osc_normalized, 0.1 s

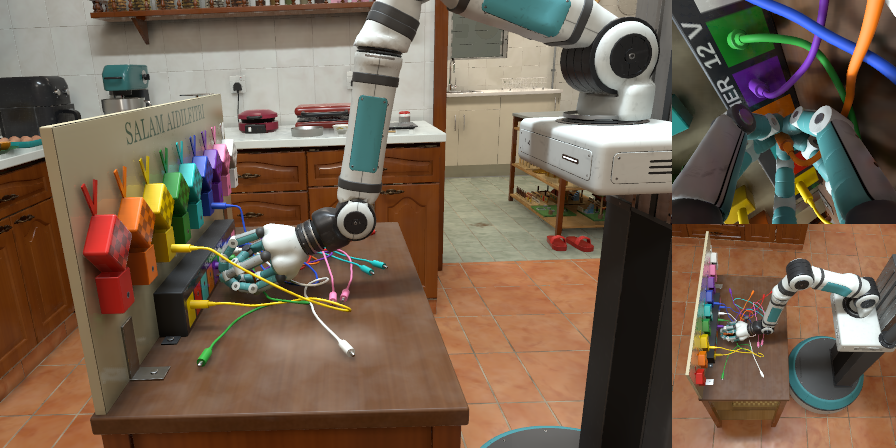R 722 43 838, 92 0 -40, -12 95 -28, 5, tips 0 -11 144, 8 -4 142, 6 7 143, -5 10 145, -14 -5 142. Base. Camera 515 908 1184, 1 -96 -28, -100 0 -4

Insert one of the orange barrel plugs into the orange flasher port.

[0.001, -0.003, 0.000, 0.000, 0.000, 0.000, 0.57, 0.000, 0.000, 0.000, 0.000, 0.000, 0.000, 0.000, 0.000, 0.000, 0.000, 0.000, 0.000, 0.000, 0.000, 0.000, 0.000, 0.000, 0.000]
